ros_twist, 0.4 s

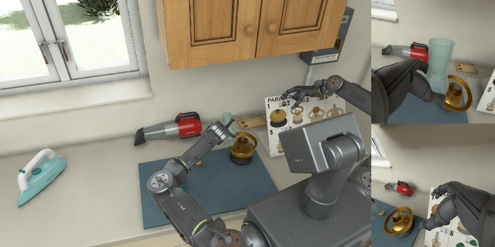R 571 -414 306, 12 69 -71, 98 -18 -1, 67, tips 12 0 104, 20 79 106, 5 79 105, -8 34 55, -18 33 50. L 593 -118 226, 4 -70 -71, -97 -21 15, 54, tips 14 -5 105, 20 -71 105, 5 -72 105, -8 -35 47, -18 -35 43. Base. Camera -164 398 1030, 71 -30 -63, -43 -90 -5

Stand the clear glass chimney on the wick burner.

right_twist: {linear: {x: 0.000, y: -0.001, z: 0.000}, angular: {x: 0.00, y: 0.00, z: 0.00}}
right_gripper: {position: 0.067}
right_thumb: {thumb_x: 0.000, thumb_y: 0.000, thumb_z: 0.000}
right_index: {index_x: 0.000, index_y: 0.000, index_z: 0.000}
right_middle: {middle_x: 0.000, middle_y: 0.000, middle_z: 0.000}
right_ring: {ring_x: 0.000, ring_y: 0.000, ring_z: 0.000}
right_little: {little_x: 0.000, little_y: 0.000, little_z: 0.000}
left_twist: {linear: {x: 0.037, y: -0.159, z: -0.067}, angular: {x: 0.00, y: 0.04, z: -0.02}}
left_gripper: {position: 0.039}
left_thumb: {thumb_x: 0.000, thumb_y: 0.000, thumb_z: 0.000}
left_index: {index_x: 0.000, index_y: 0.000, index_z: 0.000}
left_middle: {middle_x: 0.000, middle_y: 0.000, middle_z: 0.000}
left_ring: {ring_x: 0.000, ring_y: 0.000, ring_z: 0.000}
left_little: {little_x: 0.000, little_y: 0.000, little_z: 0.000}
cmd_vel: {linear: {x: 0.000, y: 0.000}, angular: {z: 0.000}}
